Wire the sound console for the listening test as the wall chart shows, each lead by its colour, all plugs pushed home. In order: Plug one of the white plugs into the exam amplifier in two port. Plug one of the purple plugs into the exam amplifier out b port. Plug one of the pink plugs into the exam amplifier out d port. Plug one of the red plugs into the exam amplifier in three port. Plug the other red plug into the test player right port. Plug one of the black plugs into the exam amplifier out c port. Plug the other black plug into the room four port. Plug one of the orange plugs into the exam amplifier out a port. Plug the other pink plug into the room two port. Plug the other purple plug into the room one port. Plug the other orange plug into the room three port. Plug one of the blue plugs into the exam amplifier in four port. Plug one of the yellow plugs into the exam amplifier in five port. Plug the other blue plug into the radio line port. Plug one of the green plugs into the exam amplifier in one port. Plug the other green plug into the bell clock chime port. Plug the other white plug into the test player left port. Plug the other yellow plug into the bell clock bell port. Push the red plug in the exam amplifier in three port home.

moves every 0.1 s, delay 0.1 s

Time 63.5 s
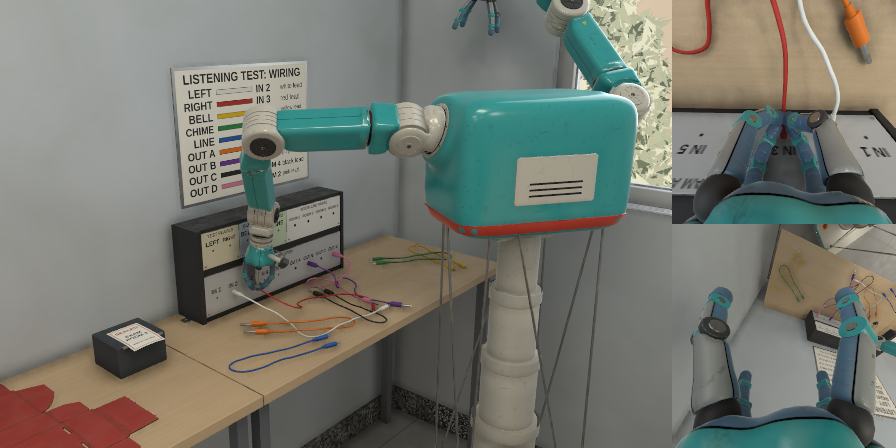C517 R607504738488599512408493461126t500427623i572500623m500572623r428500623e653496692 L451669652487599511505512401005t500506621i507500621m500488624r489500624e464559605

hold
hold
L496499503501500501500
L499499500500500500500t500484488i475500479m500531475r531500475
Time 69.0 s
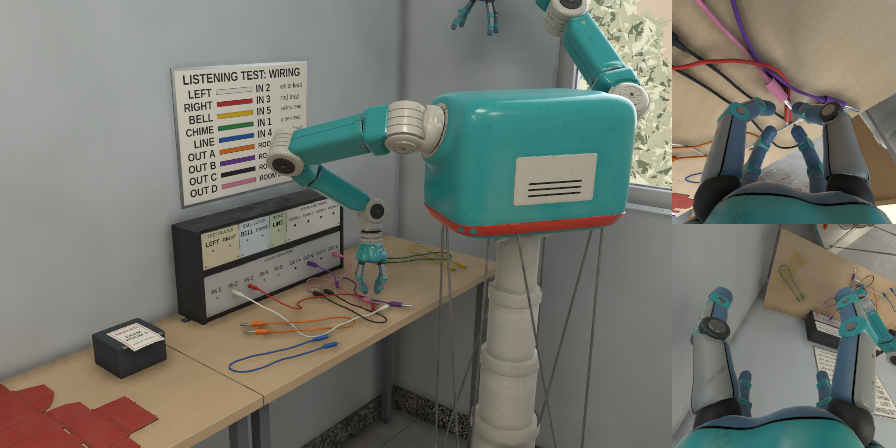C517 R606504739488599511408493461126t500427623i572500623m500572623r428500623e653496692 L526673658499599484572511568027t500520623i521500623m500480623r480500623e474576643

L472501522509499499500t500497499i495500498m500505498r505500498
L473500521509499500500t500488495i483500492m500517492r517500492
L480500516507499500500t500497498i496500498m500504498r505500498
L488500511504499500500t500492496i490500495m500511495r511500495
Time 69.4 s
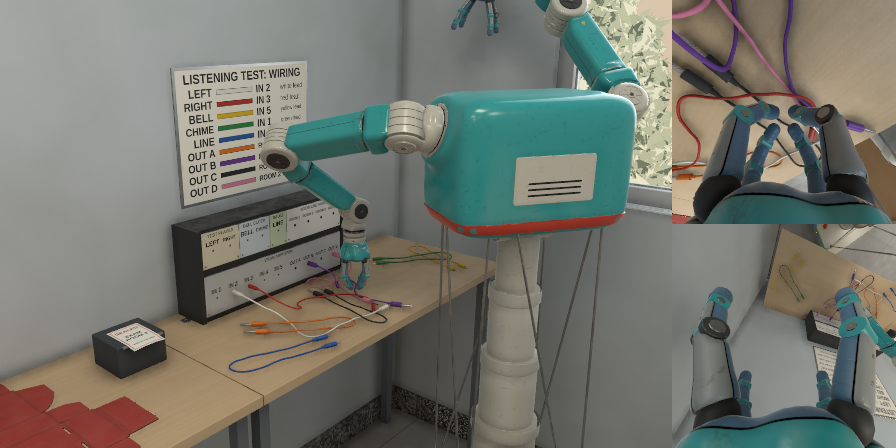C517 R606504738488599511408493461126t500427623i572500623m500572623r428500623e653496692 L514674667500600496571502570014t500514622i514500621m500487621r487500621e471572638

L494499505t500506503i507500504m500493504r492500504
Li506500504
hold
hold
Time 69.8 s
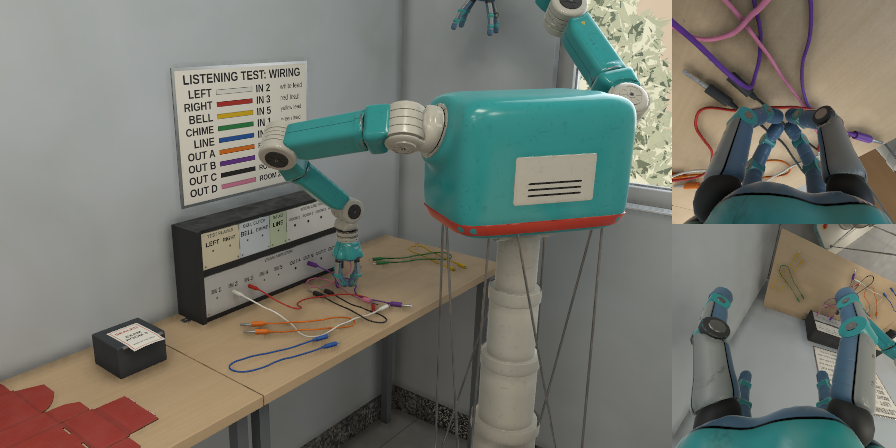C517 R606504739488599511408493461126t500427623i572500623m500572623r428500623e653496692 L511674670500600500571500571012t500513622i512500621m500488621r488500622e470571637

hold
L500502500
L500507499
L499513499
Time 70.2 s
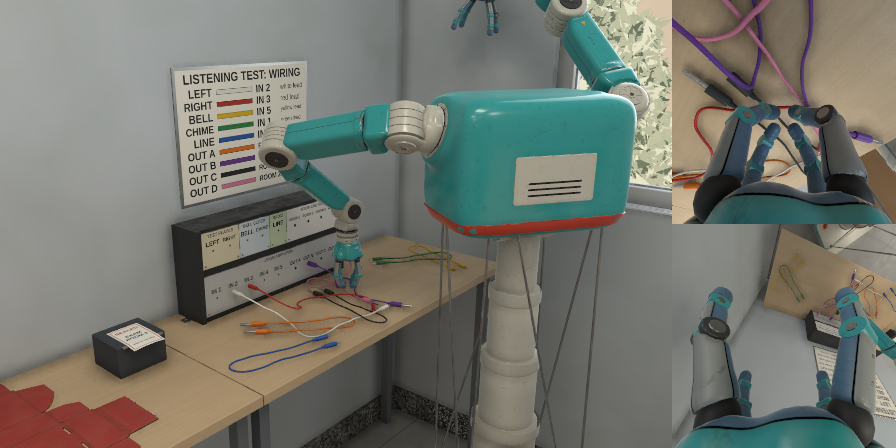C517 R606504739488599511408493461126t500427623i572500623m500572623r428500623e653496692 L511675670500600500571500571017t500516623i515500623m500485623r484500623e470572638

L499517499501501501500
L500516499
L500512499
L500506500
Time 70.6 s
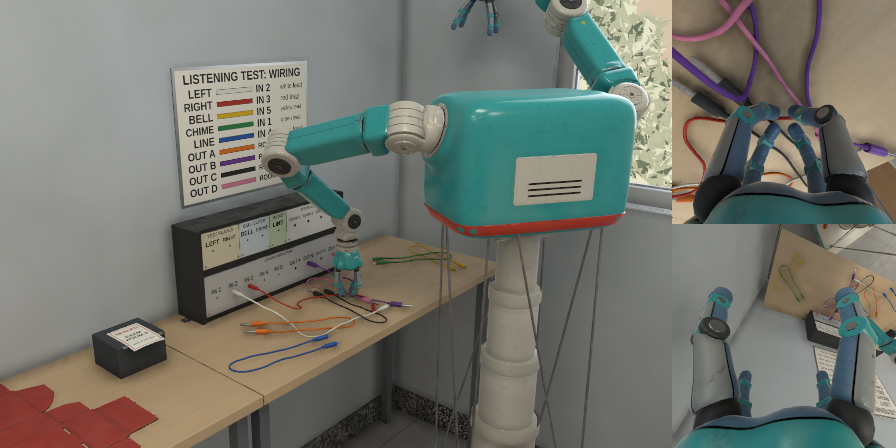C517 R606504739488599511408493461126t500427623i572500623m500572623r428500623e653496692 L511682670500600500571500570018t500516623i515500623m500485623r484500623e472576639

L500503499
hold
hold
hold
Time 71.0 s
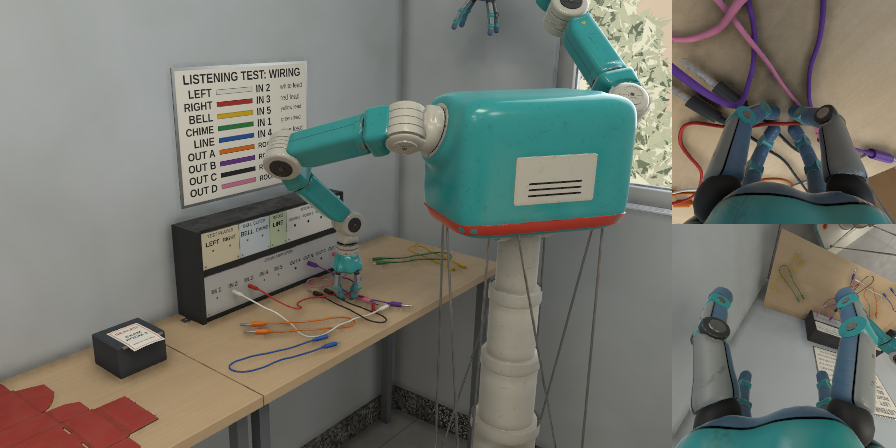C517 R606504738488599511408493461126t500427623i572500623m500572623r428500623e653496692 L510683670499600500571500570018t500516623i515500623m500485623r484500623e472578639

L500500500t500495500i496500500m500504500r504500500
L500499500
Lt500495500i495500500r505500500
Lt500495500i495500500m500505500r505500500
L501499499t500495500i495500500m500504500r505500500
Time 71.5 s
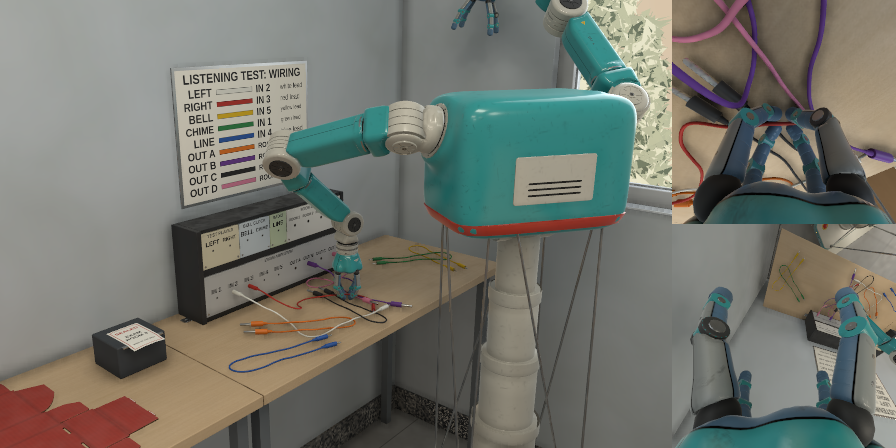C517 R606504738488599511408493461126t500427623i572500623m500572623r428500623e653496692 L510683670499600500571500570011t500512623i512500623m500487623r487500623e472577639

Lt500495500i495500500m500504500r505500500
Lt500494500i494500500m500505500r505500500
Lt500493499i493500500m500506499r506500499
L499499499t500497499i492500501m500507499r508500500
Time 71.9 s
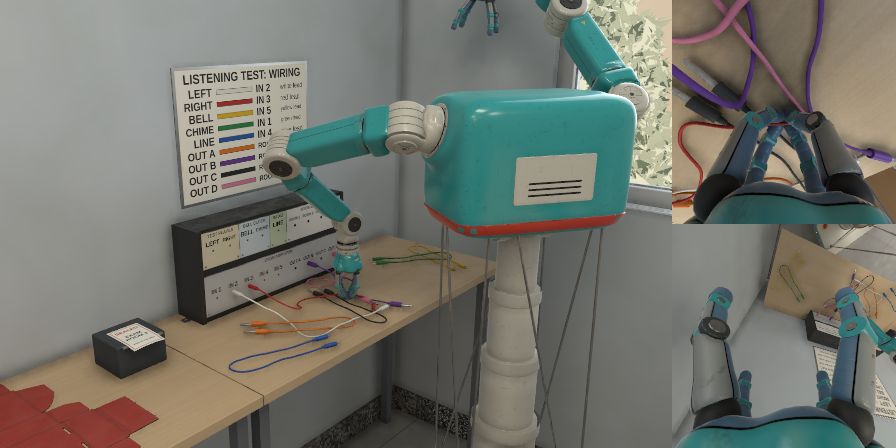C517 R606504738488599511408493461126t500427623i572500623m500572623r428500623e653496692 L511683670500600501571500570005t500508625i508500624m500490624r491500624e472577639

L500497498i491500499m500509500r506500500
L501493498t500495497i494500498r506500497
L502489500t500490495i488500493m500511493r511500492
L503488501t500486493i481500489m500517488r516500489
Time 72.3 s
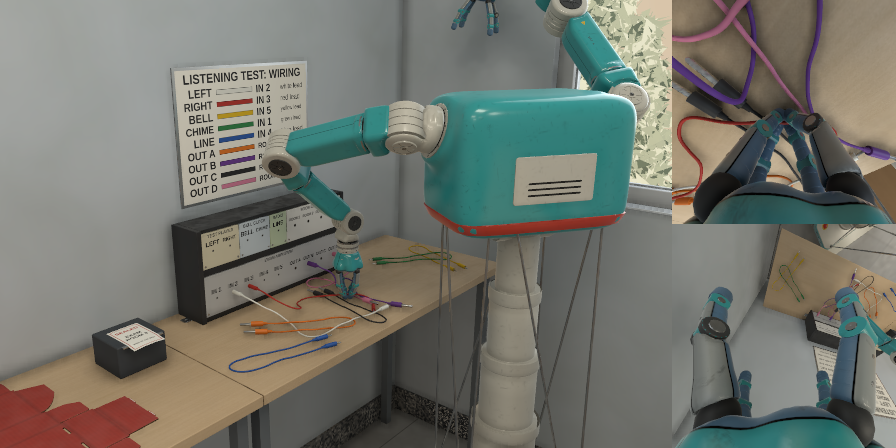C517 R606504739488599511408493461126t500427623i572500623m500572623r428500623e653496692 L511682670500600501571500570004t500508625i506500627m500491627r492500627e472576639

L503491500t500484492i478500487m500520485r519500488
Lm500519487
L500498500
Lm500515490
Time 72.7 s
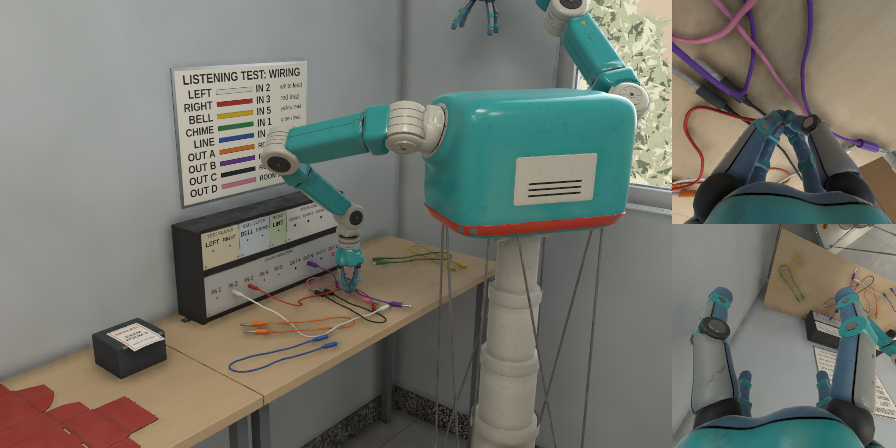C517 R606504739488599511408493461126t500427623i572500623m500572623r428500623e653496692 L512678670499600501571500570000t500505624i505500626m500494623r494500624e472575639

hold
hold
L503498501500499500500
L508497503500497500500
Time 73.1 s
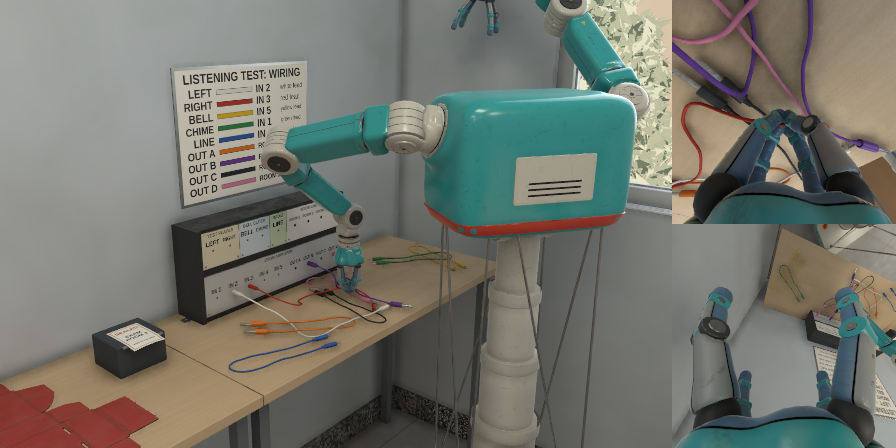C517 R606504739488599511408493461126t500427623i572500623m500572623r428500623e653496692 L512678671499600501571500570000t500505625i505500626m500495623r494500624e472574639

L515496506500495499500
L521495509500494499500
L525495511500492500500
L527496511500491500500
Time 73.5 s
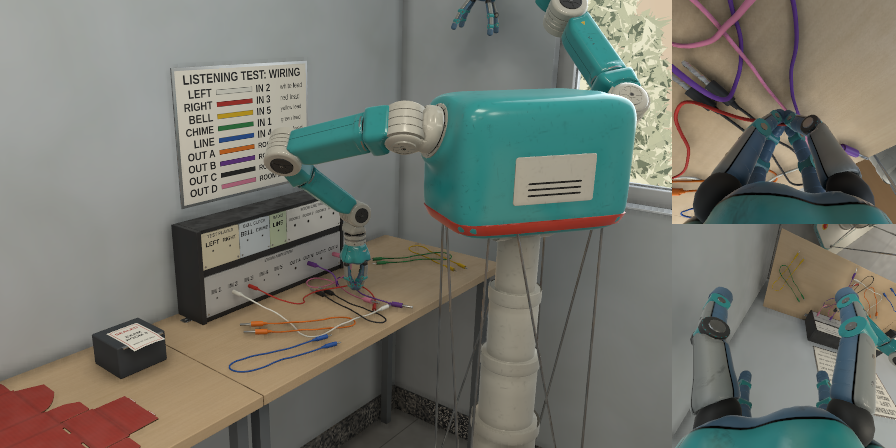C517 R606504738488599511408493461126t500427623i572500623m500572623r428500623e653496692 L516677673500600500567499574000t500505625i505500626m500495623r494500624e473576642

L528497512500491500500
L528498512500490500500
L527499512500490500500
L527501512500491500500
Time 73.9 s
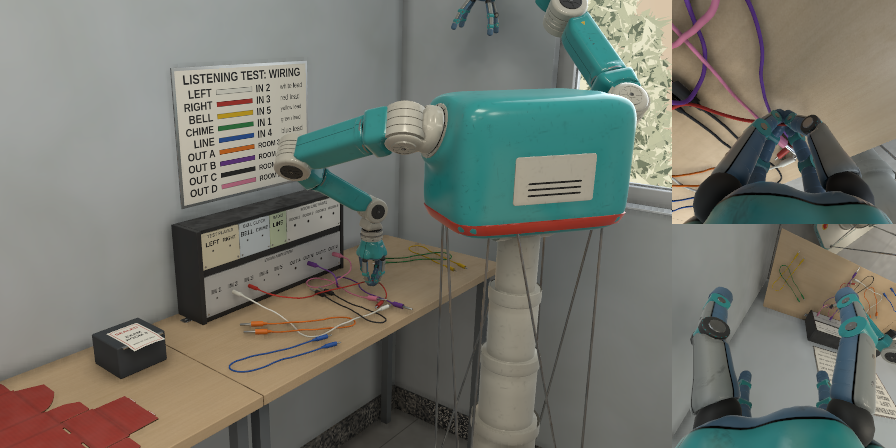C517 R606504739488599511408493461126t500427623i572500623m500572623r428500623e653496692 L529676679500600500555500583000t500505625i505500626m500495623r494500624e479581649

L527501513500491500500
L526502514500491500500
L525503514500491499500
L524503514500492499500
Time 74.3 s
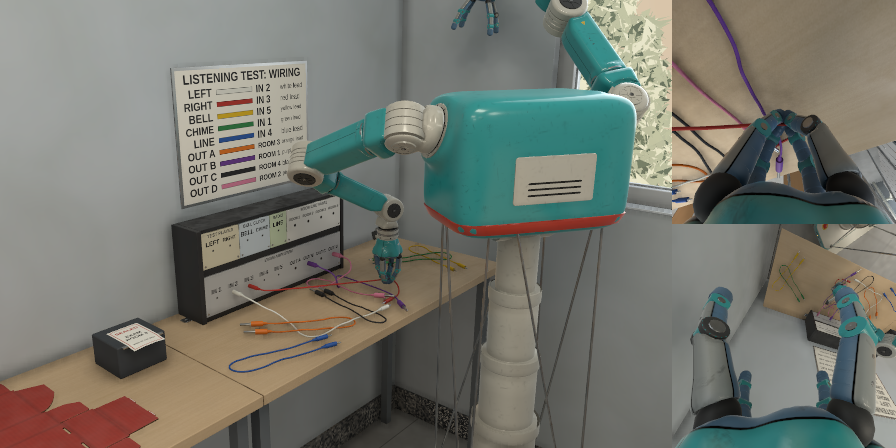C517 R606504739488599511408493461126t500427623i572500623m500572623r428500623e653496692 L540678685500600500543500590000t500505625i505500626m500495623r494500624e487587656

L523501512501495499500
L521499510501497499500
L516498507
hold
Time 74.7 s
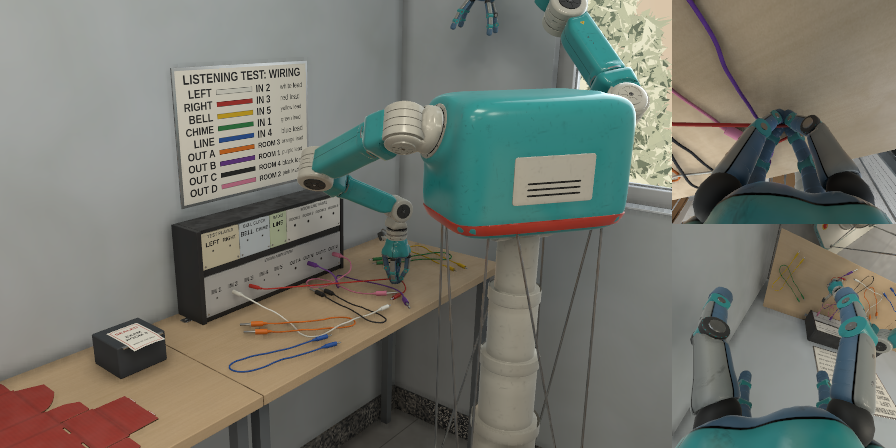C517 R606504738488599511408493461126t500427623i572500623m500572623r428500623e653496692 L547680689499600500534501594000t500506625i506500626m500494623r494500624e493591660

hold
hold
hold
hold
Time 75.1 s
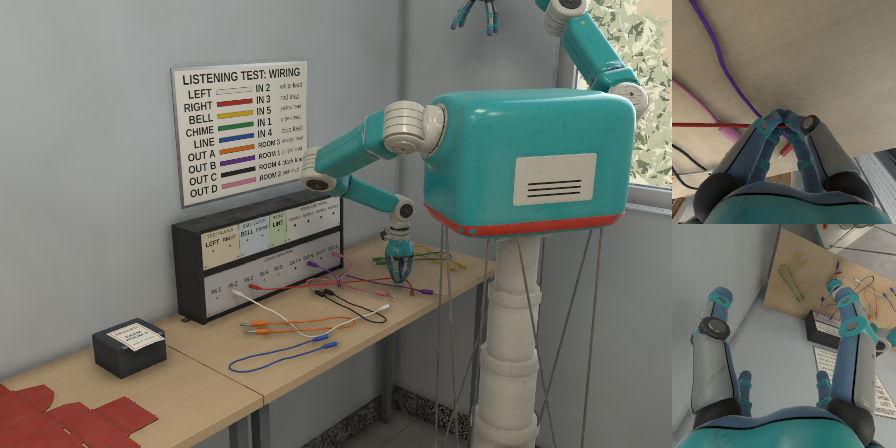C517 R606504738488599511408493461126t500427623i572500623m500572623r428500623e653496692 L548679690500600500534500594000t500505625i506500626m500495623r494500624e493591660

hold
hold
hold
hold
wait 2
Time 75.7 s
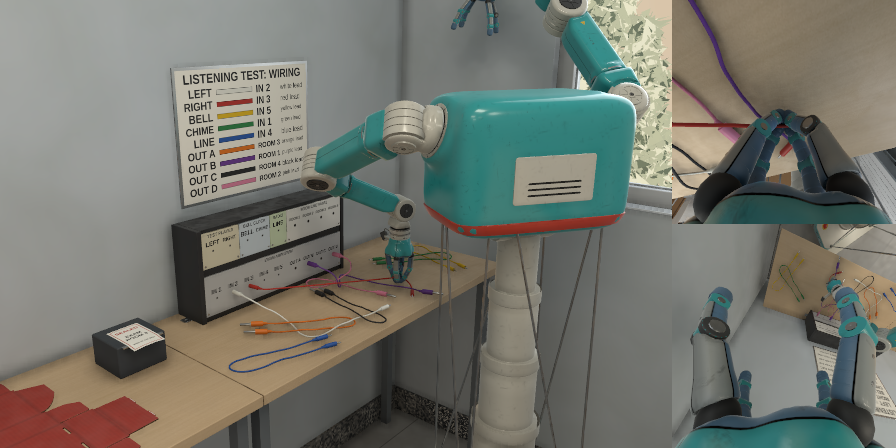C517 R606504738488599511408493461126t500427623i572500623m500572623r428500623e653496692 L548679690500600500534500594000t500505625i506500626m500494623r494500624e493591660

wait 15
L502496501
L501492502
L500486505501501499500
L498481507
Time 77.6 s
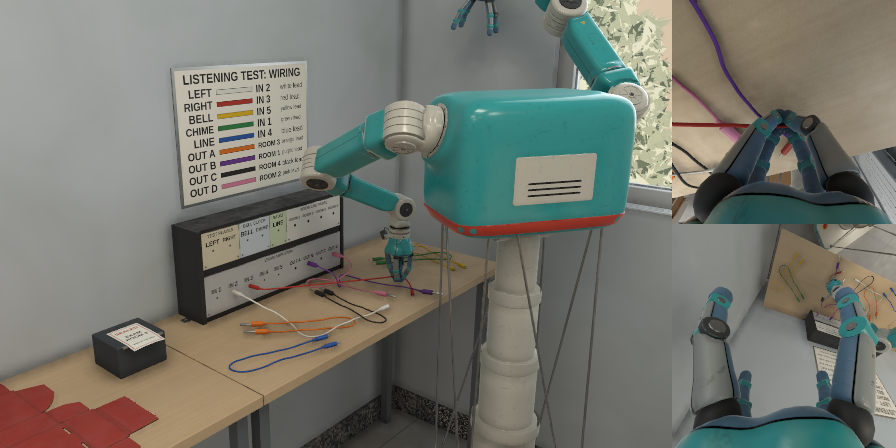C517 R606504738488599511408493461126t500427623i572500623m500572623r428500623e653496692 L548678691500600500534500594000t500505625i506500626m500495623r494500624e493590661

L496478509
L496478511500500499500
L495478512500499499500
L494479512500498500500
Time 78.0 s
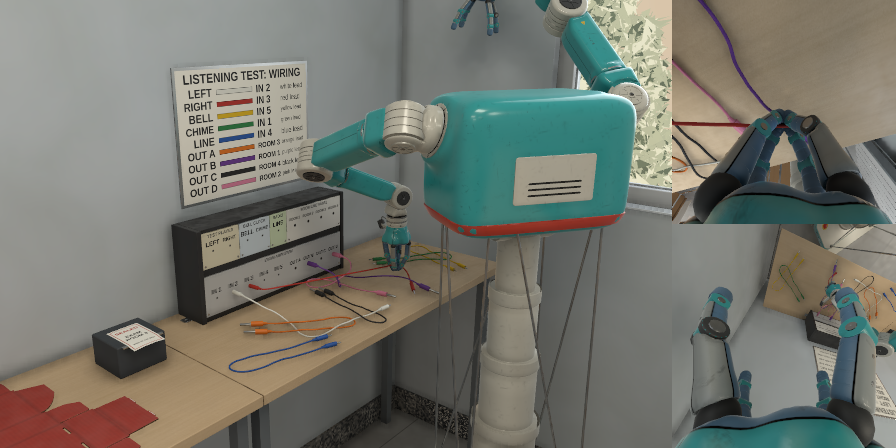C517 R606504738488599511408493461126t500427623i572500623m500572623r428500623e653496692 L546670694501600500534499594000t500505625i506500627m500495623r494500624e491585661

L494480512500498500500
L494481512501498500500
L496485508
L498490505500500500500
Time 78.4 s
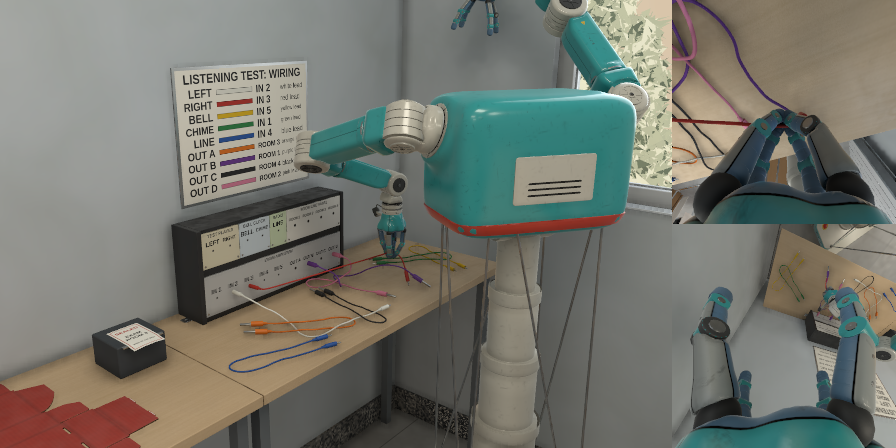C517 R606504739488599511408493461126t500427623i572500623m500572623r428500623e653496692 L543663700500600501530499595000t500505625i506500627m500494623r494500624e489580662

L499494503
hold
hold
hold
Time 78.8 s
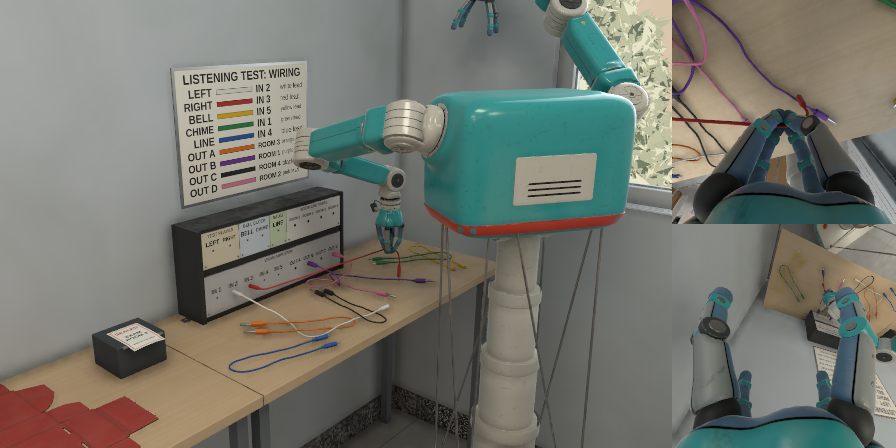C517 R606504739488599511408493461126t500427623i572500623m500572623r428500623e653496692 L542661701500600500530500595000t500505625i506500627m500494623r494500624e489578663

hold
hold
hold
hold
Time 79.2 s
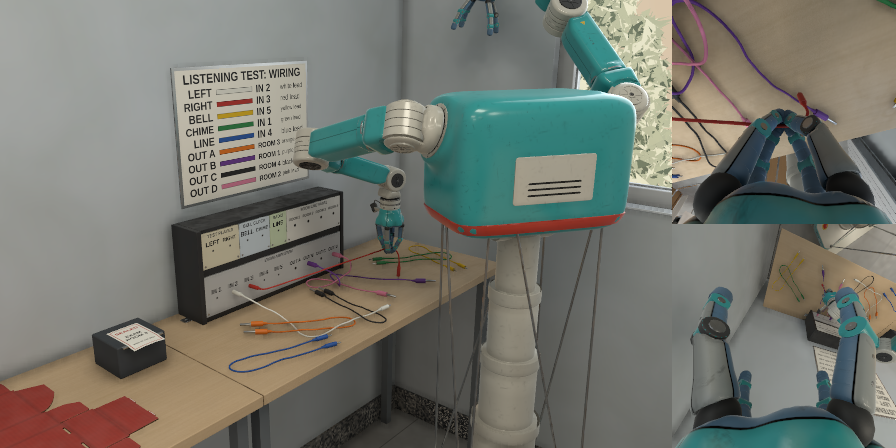C517 R606504739488599511408493461126t500427623i572500623m500572623r428500623e653496692 L542660701500600500530500595000t500505625i506500627m500494623r494500624e489578663

hold
hold
hold
hold
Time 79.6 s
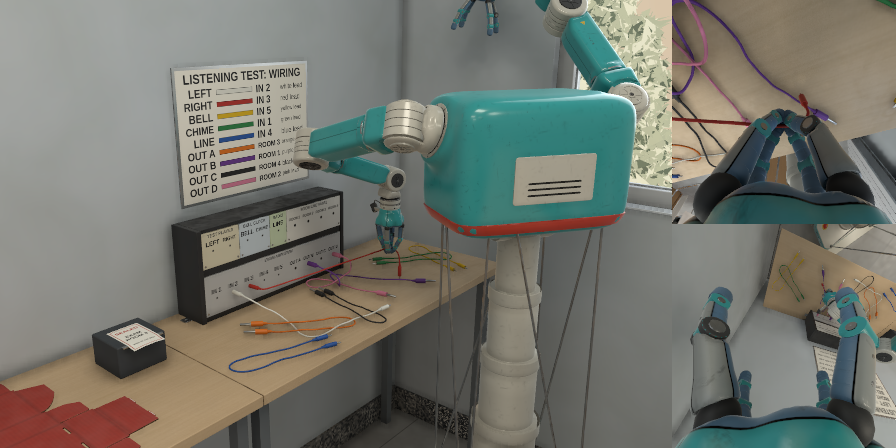C517 R606504738488599511408493461126t500427623i572500623m500572623r428500623e653496692 L542660701500600500530500595000t500505625i506500627m500494623r494500624e489578663

hold
hold
hold
hold
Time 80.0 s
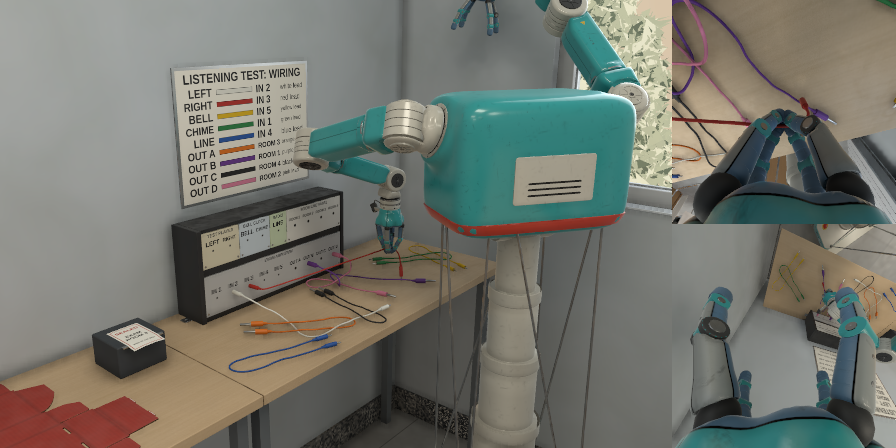C517 R606504739488599511408493461126t500427623i572500623m500572623r428500623e653496692 L542660701500600500530500595000t500505625i506500627m500494623r494500624e489578663

hold
hold
hold
hold
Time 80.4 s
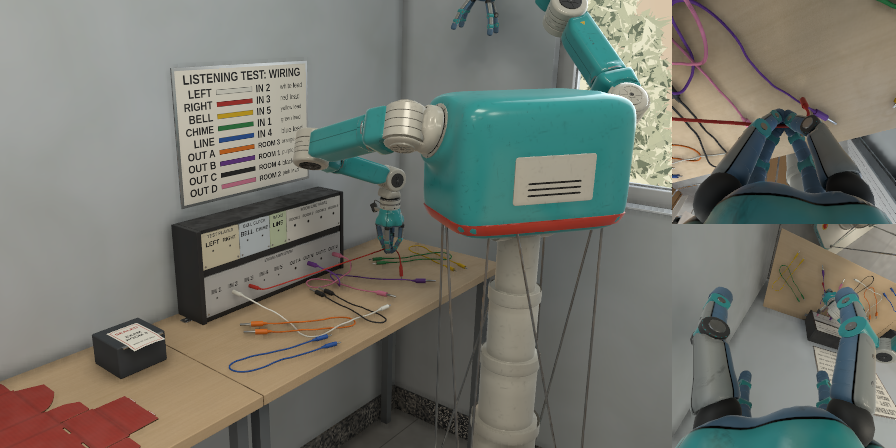C517 R606504739488599511408493461126t500427623i572500623m500572623r428500623e653496692 L542660701500600500530500595000t500505625i506500627m500494623r494500624e489578663

hold
hold
hold
hold
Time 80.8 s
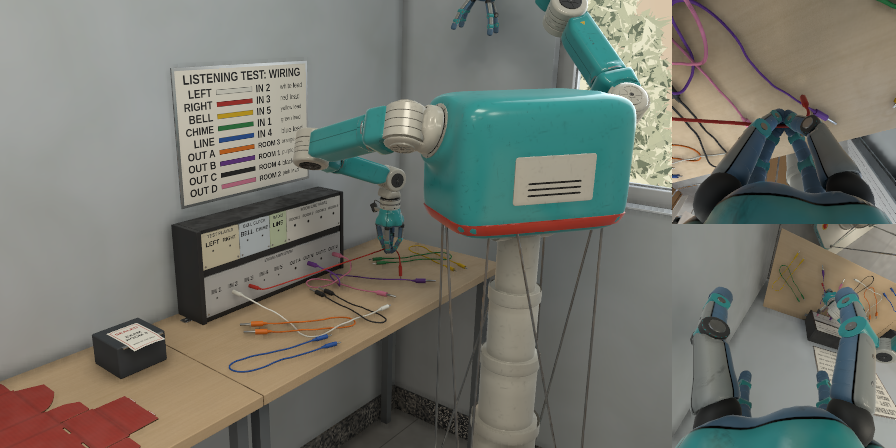C517 R606504739488599511408493461126t500427623i572500623m500572623r428500623e653496692 L542660701500600500530500595000t500505625i506500627m500494623r494500624e489578663

hold
hold
hold
hold
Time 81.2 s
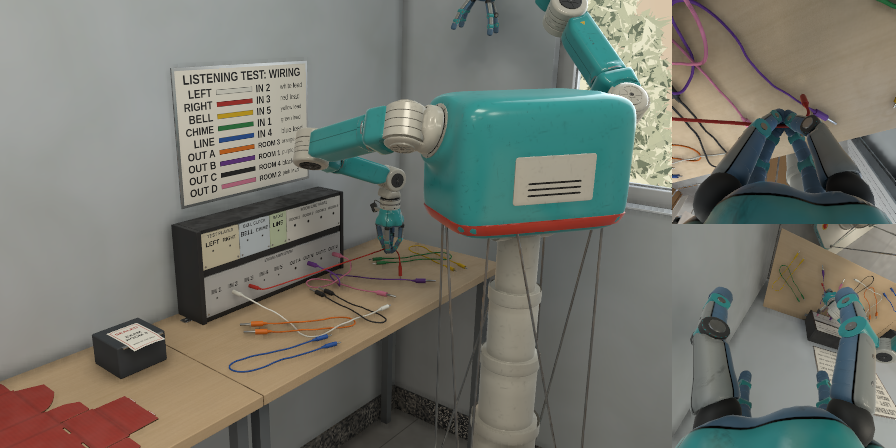C517 R606504739488599511408493461126t500427623i572500623m500572623r428500623e653496692 L542660701500600500530500595000t500505625i506500627m500494623r494500624e489578663

hold
hold
hold
hold
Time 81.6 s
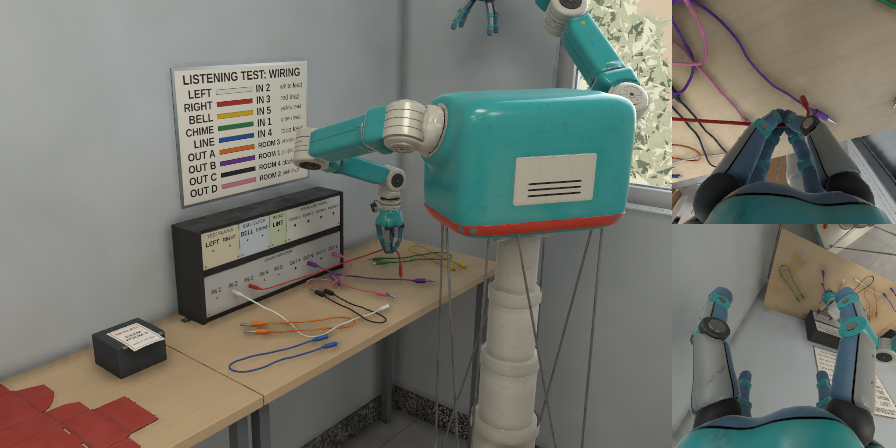C517 R606504739488599511408493461126t500427623i572500623m500572623r428500623e653496692 L542660701500600500530500595000t500505625i506500627m500494623r494500624e489578663

hold
hold
hold
hold
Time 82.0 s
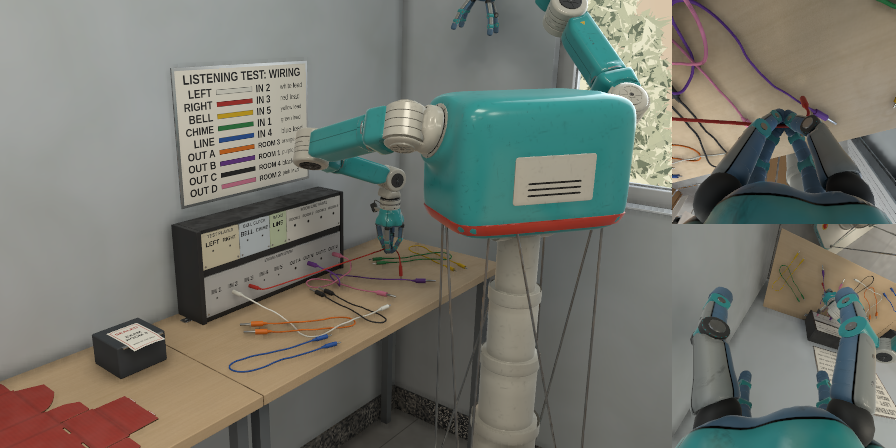C517 R606504739488599511408493461126t500427623i572500623m500572623r428500623e653496692 L542660701500600500530500595000t500505625i506500627m500494623r494500624e489578663

hold
hold
hold
hold
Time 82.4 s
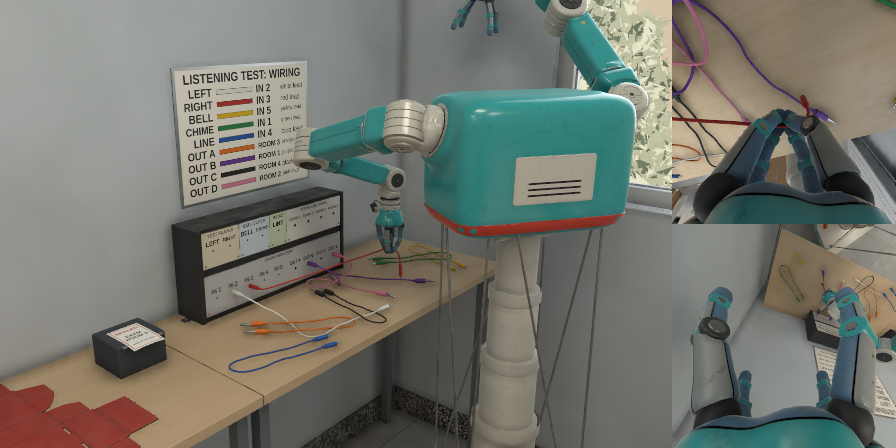C517 R606504739488599511408493461126t500427623i572500623m500572623r428500623e653496692 L542660701500600500530500595000t500505625i506500627m500494623r494500624e489578663

hold
hold
hold
hold
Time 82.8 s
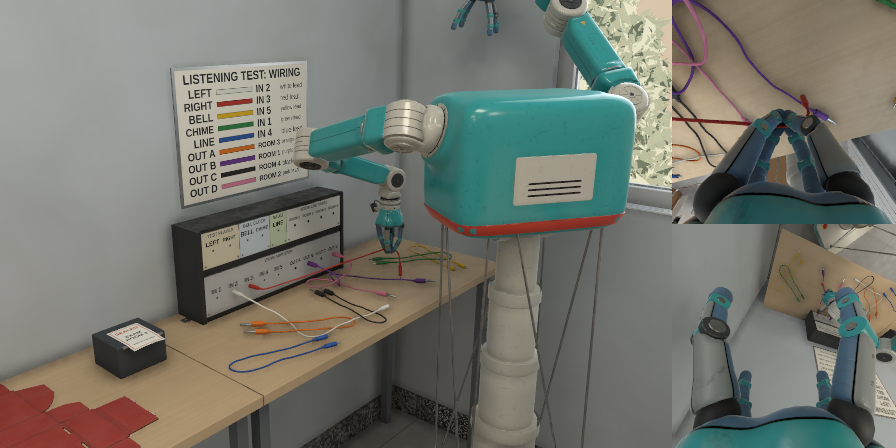C517 R606504739488599511408493461126t500427623i572500623m500572623r428500623e653496692 L542660701500600500530500595000t500505625i506500627m500494623r494500624e489578663

hold
hold
hold
hold
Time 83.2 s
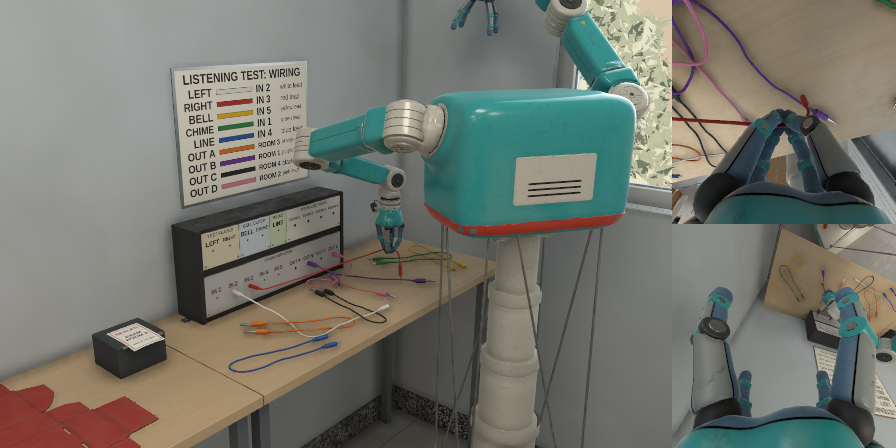C517 R606504739488599511408493461126t500427623i572500623m500572623r428500623e653496692 L542660701500600500530500595000t500505625i506500627m500494623r494500624e489578663

L502495498
L502492496
L503487493
L505484489500500500500
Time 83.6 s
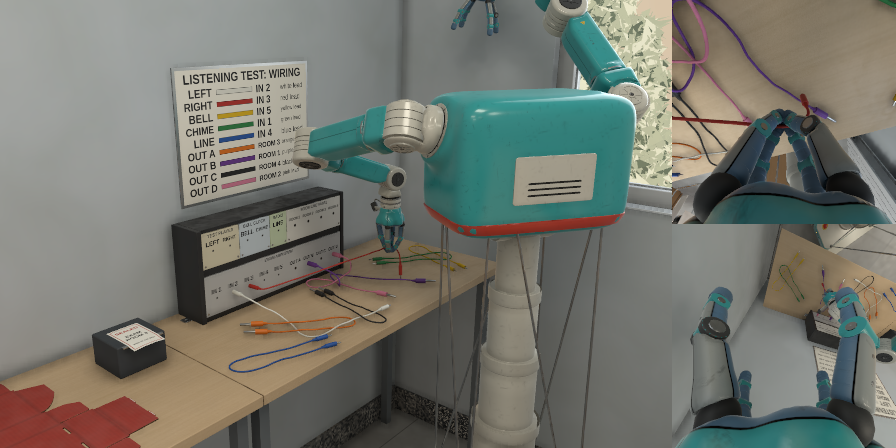C517 R606504739488599511408493461126t500427623i572500623m500572623r428500623e653496692 L542659700500600500530500595000t500505625i506500627m500494623r494500624e488578662

L508488483
L511494478
L512498476
L512500476
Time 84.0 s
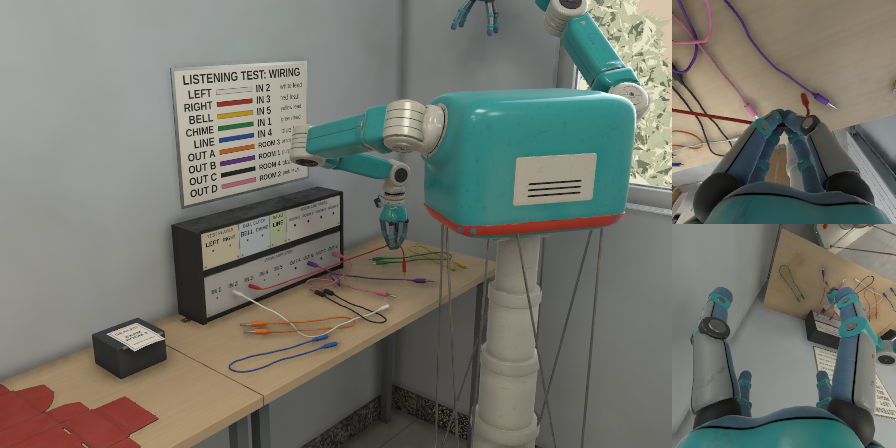C517 R606504739488599511408493461126t500427623i572500623m500572623r428500623e653496692 L545655694500600500530500596000t500505625i506500627m500494623r494500624e487576661

L512501477
L511503480
L508507485
L504511489
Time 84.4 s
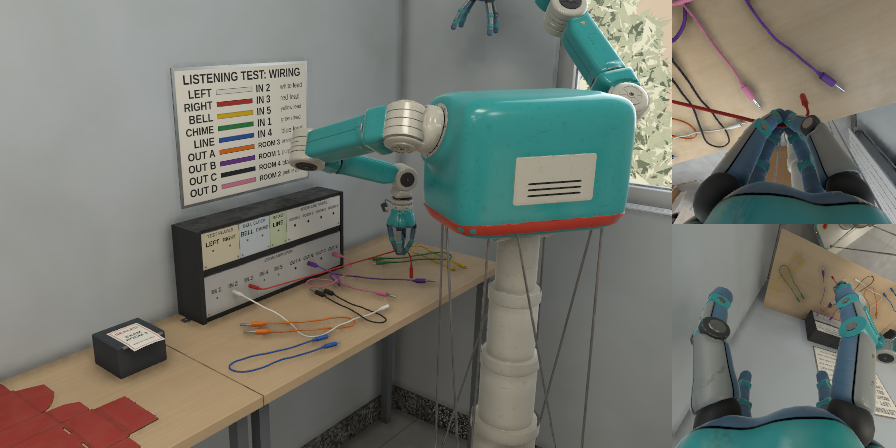C517 R606504738488599511408493461126t500427623i572500623m500572623r428500623e653496692 L549656685500600501530500596000t500505625i506500627m500494623r494500624e486579660

L497512493
L489511496500502500500
L484511496500503500500
L482511497
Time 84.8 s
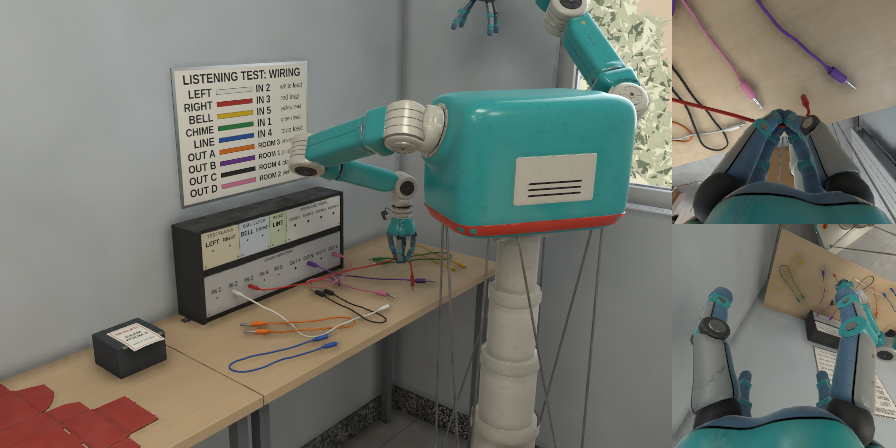C517 R606504739488599511408493461126t500427623i572500623m500572623r428500623e653496692 L548662682500600500531500595000t500505625i505500626m500495623r494500624e486581658

L483511498500502500500
L484512499500502500500
L485513498500502500500
L485514498500502500500
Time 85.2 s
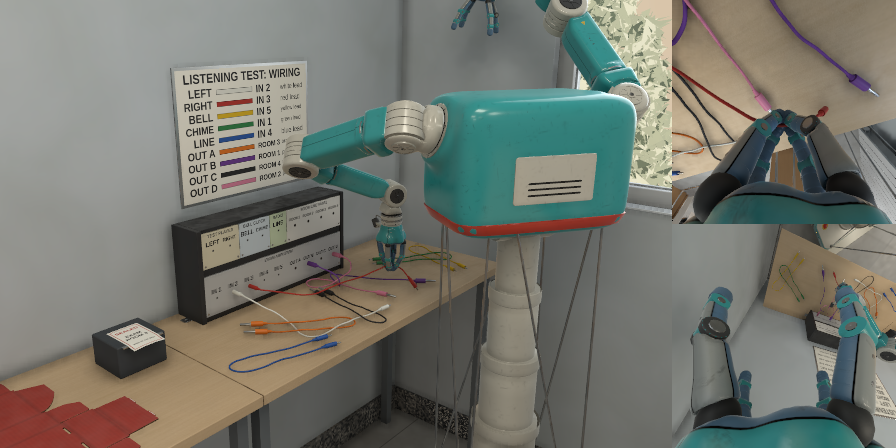C517 R606504739488599511408493461126t500427623i572500623m500572623r428500623e653496692 L541667681500600500534500594000t500505625i505500626m500495623r494500624e482582654

L486514498
L487513499501501500500
L489511499
L491510498
